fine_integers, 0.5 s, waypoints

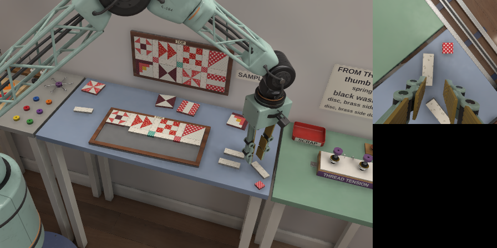R 416 -800 72, 0 2 -100, -68 73 1, 37. Base. Camera -482 -810 972, 72 20 -67, 30 -95 3
41629,-79966,7234,-11508,29185,257,3653,0,0,0

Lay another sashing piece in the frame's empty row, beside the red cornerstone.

41134,-82923,5759,-12719,28698,-7,3653,1,-11,0
